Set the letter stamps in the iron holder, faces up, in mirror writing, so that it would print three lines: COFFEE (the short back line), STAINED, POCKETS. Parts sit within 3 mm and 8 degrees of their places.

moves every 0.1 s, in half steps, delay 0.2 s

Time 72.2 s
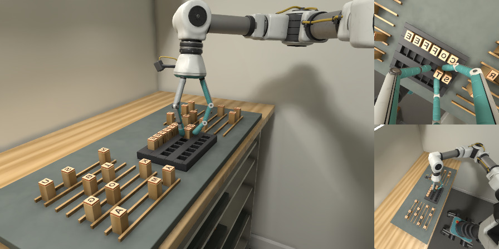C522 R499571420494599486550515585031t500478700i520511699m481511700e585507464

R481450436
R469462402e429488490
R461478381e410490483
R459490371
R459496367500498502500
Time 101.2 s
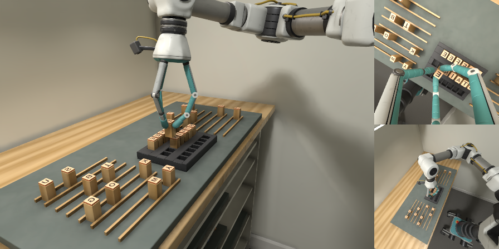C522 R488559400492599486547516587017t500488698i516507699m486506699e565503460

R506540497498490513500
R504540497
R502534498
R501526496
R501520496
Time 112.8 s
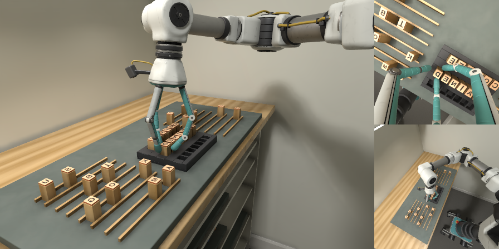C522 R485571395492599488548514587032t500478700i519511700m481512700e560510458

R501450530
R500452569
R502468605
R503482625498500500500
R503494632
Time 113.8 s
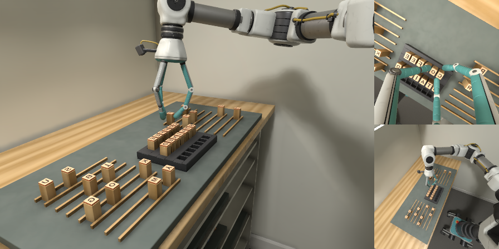C522 R486563433492599486547516587031t500478700i519511700m481511699e577506463

R502506617500500500500
R503514599
R501516563
R502512532
hold
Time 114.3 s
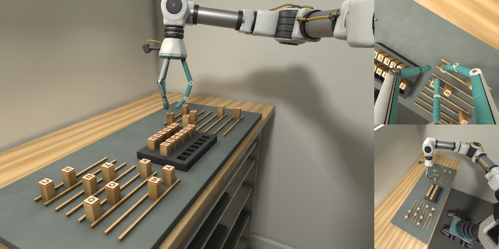C522 R486565458492599485547516587031t500478700i519512700m481511699e580505463

hold
hold
R499498496
hold
hold
hold
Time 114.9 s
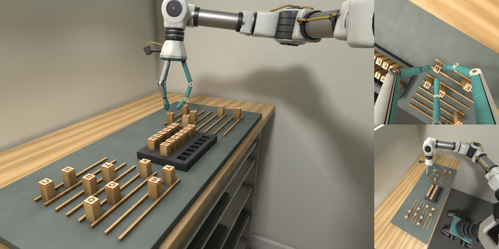C522 R486566459492599486547516587031t500478700i519512700m481511699e580506463

R499512492
R496526487
R495534483
R493528485t500503500i497498499m501499500
R496518489t500508500i492495499m506496500
R499512492t500511500i490494500m509494501
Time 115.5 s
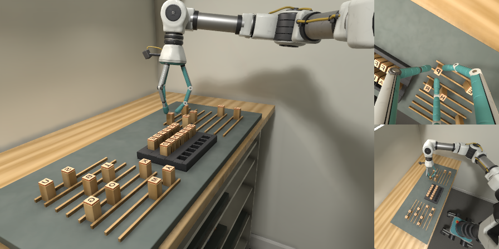C522 R485570457492599486547516587031t500478700i519511700m481511699e579508463

Rt500505500i496497500m509495500
Ri498500499m502500499
Rt500503499i492497497m507498497
Rt500504498i490497497m508497497
Ri491497497m508497497
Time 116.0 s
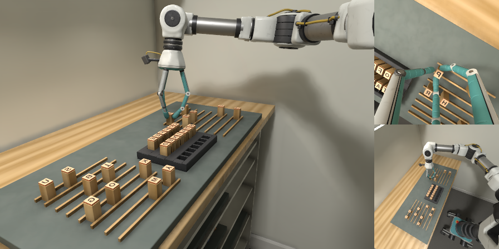C522 R485573456492599486547516587017t500488699i515507700m484507700e579508463

R502494498
R502478498
R501456496
R508430486t500501500
R518418473m508499498
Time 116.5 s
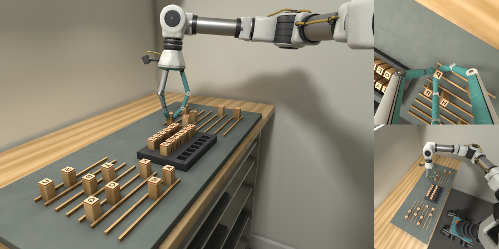C522 R485571456492599486547516587014t500491698i514505699m484506699e579507463

R539428444
R559450417
R576474398
R580488389e562494505
R582496386
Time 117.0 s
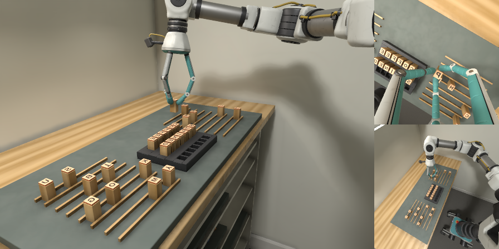C522 R491558447492599487547516587014t500491698i514505699m484506699e585504464

R580498389
R574500398
R560504414
R541504442
R521504468
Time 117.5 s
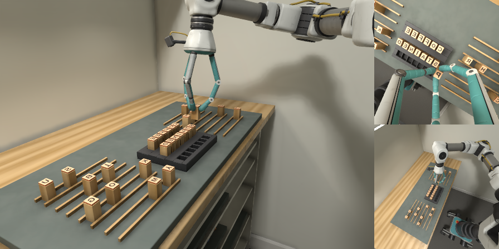C522 R508558425492599487547515587014t500491698i514505699m484506699e595503464

R508502486
hold
hold
hold
R502512498502504500500
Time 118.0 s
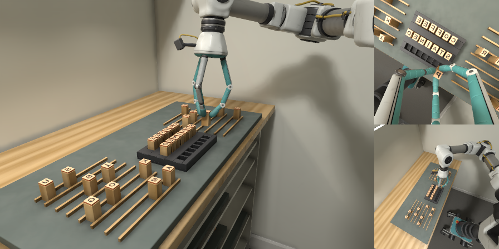C522 R511559419492599486547516587014t500491698i514505699m484506699e596504464

R502526498504506499500
R502538498504506499500
R500540498
R500534498
R500526498i492499498
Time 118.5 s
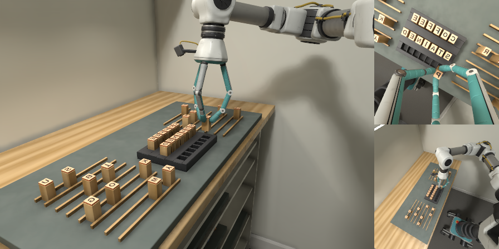C522 R511564419492599488550514586014t500491698i514505699m484506699e597505464

R499518496
R499514496
R501516496
R502518498
R502514498
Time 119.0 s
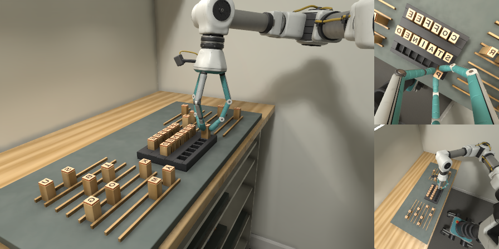C522 R511570419492599488550514586014t500491698i514505699m484506699e597507464

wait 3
Ri494499498m506499498
Ri498500500m502500500
Rt500499500i501500500m499500500
Rt500498500i501501500m499501500
Rt500497500i501501500m499501500
Rt500497500i502502500m498502500
Rt500493501i504503500m496503500
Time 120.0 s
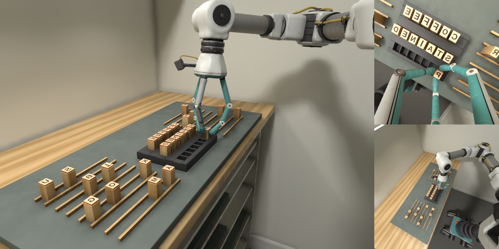C522 R511571419492599488550514586018t500489698i516506700m483507700e597507464

Rt500492501i504504500m496504500
Rt500493501i502503500m499502500
Rm501501500
R502494498t500498500
R502476498
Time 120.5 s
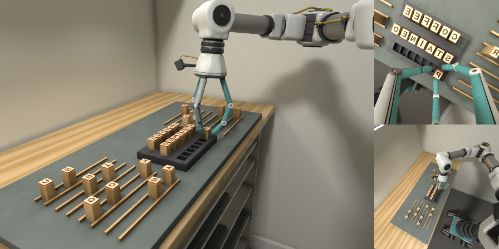C522 R511571419492599488550514586031t500479699i520510700m479511700e597507464

R496456490
R475448464e460486501
R452454431e418490498
R430472402e383496492
R420486390e367502482
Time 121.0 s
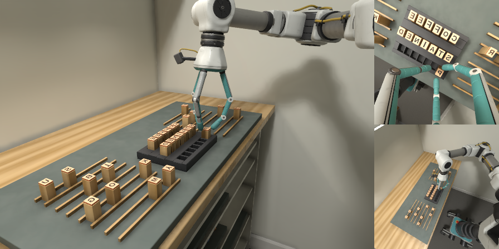C522 R508564415492599488550514586032t500478699i520511700m480511700e591505464

R417494384500498500500e366506475
R417496383e366506466
R417498383498498500500e369504456
R417498383498498500500
R417498383498496502500
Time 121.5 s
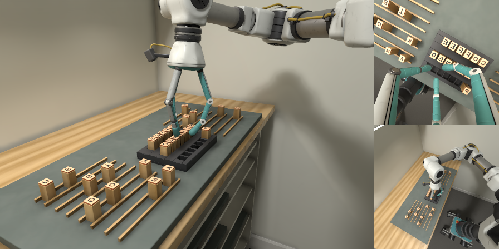C522 R491563392493599488549514586032t500478699i520511700m480511700e561506458

R419498382
R419498382498498502500
R419500386
R427508397
R441514415498498502500
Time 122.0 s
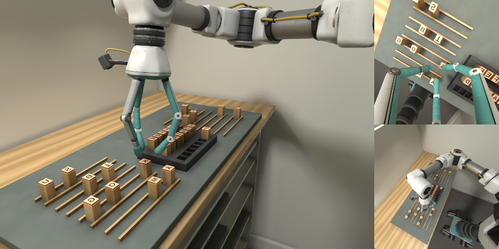C522 R473563368493599487548515587032t500478699i520511700m480511700e534506443

R462516444
R483512471
hold
hold
R502500498
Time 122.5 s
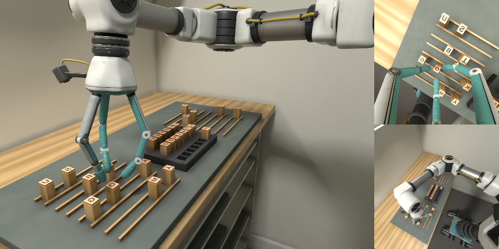C522 R464565356493599486547516587032t500478699i520511700m480511700e525507434

hold
hold
hold
R499512494
R496526489502502500500
R494534487
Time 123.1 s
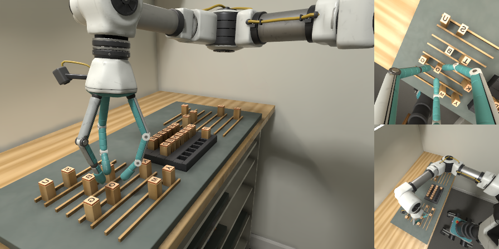C522 R464566356492599486547516587032t500478699i520511700m480511700e525508435

R494530487t500502500i497499500m503499500
R496520490500500500500t500508500i492496500m508496500
R499512494t500511500i490495500m511494500
R499506496t500502500i496498499m504498499
Rt500500499i493497497m506498497
